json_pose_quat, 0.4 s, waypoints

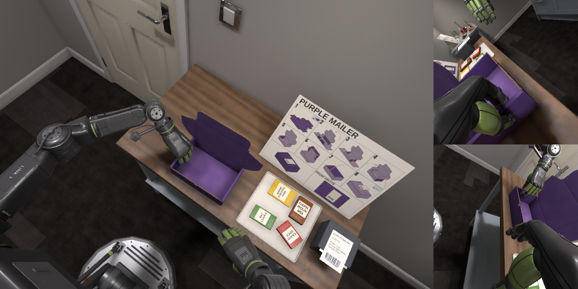R 399 -313 979, -1 -2 -100, 41 91 -2, 96, tips 15 -12 123, 21 105 124, 4 106 125, -12 107 122, -28 105 102. L 570 30 907, 0 -7 -100, 19 98 -7, 4, tips 16 -37 125, 21 -57 125, 4 -54 125, -13 -51 121, -28 -52 109. Base. Camera 326 -237 1810, 38 19 -91, 57 -82 7
{"right": {"position": [0.399, -0.313, 0.979], "rotation": [0.004, -0.211, -0.977, 0.009], "gripper": 0.096, "thumb": [0.015, -0.012, 0.123], "index": [0.021, 0.105, 0.124], "middle": [0.004, 0.106, 0.125], "ring": [-0.012, 0.107, 0.122], "little": [-0.028, 0.105, 0.102]}, "left": {"position": [0.570, 0.030, 0.907], "rotation": [0.002, 0.097, 0.995, -0.034], "gripper": 0.004, "thumb": [0.016, -0.037, 0.125], "index": [0.021, -0.057, 0.125], "middle": [0.004, -0.054, 0.125], "ring": [-0.013, -0.051, 0.121], "little": [-0.028, -0.052, 0.109]}, "base": [0.000, 0.000, 0.000]}

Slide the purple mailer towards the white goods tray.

{"right": {"position": [0.398, -0.312, 0.980], "index": [0.021, 0.106, 0.124], "middle": [0.004, 0.106, 0.126], "ring": [-0.012, 0.106, 0.122], "little": [-0.028, 0.104, 0.102]}, "left": {"position": [0.573, 0.025, 0.907], "rotation": [0.005, 0.099, 0.995, -0.034], "gripper": 0.008, "thumb": [0.016, -0.033, 0.125], "index": [0.021, -0.061, 0.125], "middle": [0.004, -0.057, 0.126], "ring": [-0.013, -0.054, 0.121], "little": [-0.028, -0.055, 0.109]}}
